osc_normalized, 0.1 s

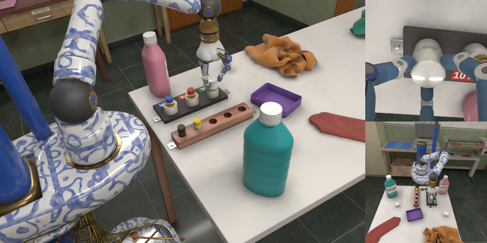R 512 88 80, 0 1 -100, -90 43 0, 37, tips 0 -24 145, 24 15 146, -23 15 145. Base. Camera 60 -683 669, 29 70 -65, 88 -47 -11

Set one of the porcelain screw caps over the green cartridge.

[0.000, 0.000, 0.000, 0.000, 0.000, 0.000, 0.69, 0.000, -0.020, 0.011, 0.017, 0.012, 0.009, -0.018, 0.019, 0.014, 0.000, 0.000, 0.000]
